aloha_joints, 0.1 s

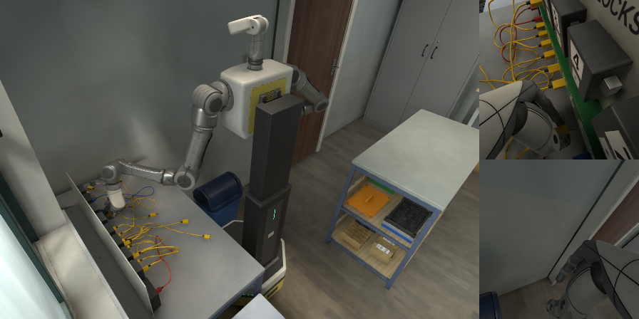R joints -7 58 -61 136 -18 -91 125, 330 -317 129, 13 11 -99, 65 -76 0, 18, tips 15 27 134, 17 75 135, 7 47 81, -11 44 71. L joints 0 14 41 89 -9 -101 153, 276 689 55, 36 35 -86, 90 12 42, 5, tips 16 -36 135, 17 -64 136, 7 -49 67, -11 -47 60. Torso joints 916. Base. Camera -824 889 1146, 58 -55 -61, -66 -75 4
[0.001, 0.243, 0.710, 1.548, -0.154, -1.757, 2.676, 0.04, 0.016, -0.036, 0.135, 0.017, -0.064, 0.136, 0.007, -0.049, 0.067, -0.011, -0.047, 0.060, -0.125, 1.015, -1.063, 2.368, -0.317, -1.591, 2.183, 0.17, 0.015, 0.027, 0.134, 0.017, 0.075, 0.135, 0.007, 0.047, 0.081, -0.011, 0.044, 0.071, 0.916, 0.000, 0.000, 0.000]

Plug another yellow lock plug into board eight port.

[0.006, 0.234, 0.722, 1.544, -0.174, -1.735, 2.669, 0.00, 0.018, -0.053, 0.128, 0.020, -0.048, 0.130, 0.007, -0.049, 0.067, -0.011, -0.047, 0.060, -0.125, 1.014, -1.063, 2.364, -0.317, -1.589, 2.184, 0.17, 0.015, 0.027, 0.134, 0.017, 0.075, 0.135, 0.007, 0.047, 0.081, -0.011, 0.044, 0.071, 0.917, 0.000, 0.000, 0.000]
